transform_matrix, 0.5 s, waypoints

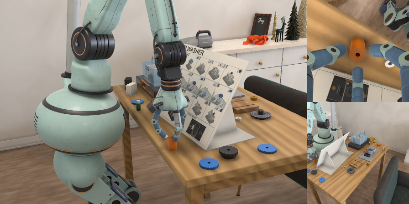R 142 -326 54, 0 0 -100, 0 100 0, 38, tips 0 -27 146, 23 14 146, -23 13 147. Base. Camera -190 -1205 496, 28 90 -34, 95 -31 -4
matrix: -1.000 0.001 0.002 0.142 0.001 1.000 0.003 -0.326 -0.002 0.003 -1.000 0.054; gripper: 0.038; thumb: 0.000 -0.027 0.146; index: 0.023 0.014 0.146; middle: -0.023 0.013 0.147
base: 0.000 0.000 0.000

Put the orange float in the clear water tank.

matrix: -1.000 0.007 -0.003 0.142 0.007 1.000 0.000 -0.326 0.003 0.000 -1.000 0.043; index: 0.023 0.013 0.146; middle: -0.024 0.014 0.147
